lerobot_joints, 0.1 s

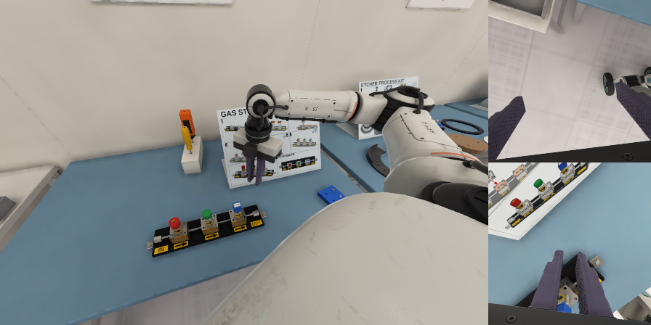R joints 89 72 -86 119 -89 92 -58, 387 -324 972, 0 0 -100, -97 -26 -1, 19. L joints 11 129 -2 91 129 -99 0, 329 501 1210, 0 0 -100, 0 -100 0, 128. Torso joints 393. Base. Head -41 41. Camera 133 -56 1370, 56 -50 -66, -66 -75 0
{"right_j1.pos": 89.0, "right_j2.pos": 71.9, "right_j3.pos": -86.3, "right_j4.pos": 118.6, "right_j5.pos": -89.0, "right_j6.pos": 92.2, "right_j7.pos": -58.1, "right_grip.pos": 15, "left_j1.pos": 10.6, "left_j2.pos": 128.6, "left_j3.pos": -1.8, "left_j4.pos": 90.9, "left_j5.pos": 128.7, "left_j6.pos": -98.6, "left_j7.pos": -0.4, "left_grip.pos": 100, "t1.pos": 393.1, "forward.pos": 0.0, "left.pos": 0.0, "turn_left.pos": 0.0, "pan.pos": -41.3, "tilt.pos": 41.3}

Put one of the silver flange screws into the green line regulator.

{"right_j1.pos": 87.3, "right_j2.pos": 81.6, "right_j3.pos": -86.1, "right_j4.pos": 121.5, "right_j5.pos": -89.8, "right_j6.pos": 91.2, "right_j7.pos": -64.9, "right_grip.pos": 15, "left_j1.pos": 10.6, "left_j2.pos": 128.6, "left_j3.pos": -1.8, "left_j4.pos": 91.0, "left_j5.pos": 128.6, "left_j6.pos": -98.6, "left_j7.pos": -0.3, "left_grip.pos": 100, "t1.pos": 393.1, "forward.pos": 0.0, "left.pos": 0.0, "turn_left.pos": 0.0, "pan.pos": -41.2, "tilt.pos": 41.3}
